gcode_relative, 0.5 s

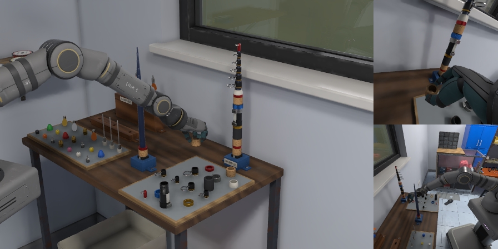R 660 -281 90, 45 22 -87, 44 -90 0, 12, tips 13 23 104, 12 57 105, 6 37 53. Base. Camera -677 -905 748, 83 41 -38, 43 -90 -2

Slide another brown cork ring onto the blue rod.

G91 G1 X-14.9 Y8.9 Z114.6 A-0.1 B-0.2 C0.8 S0.0
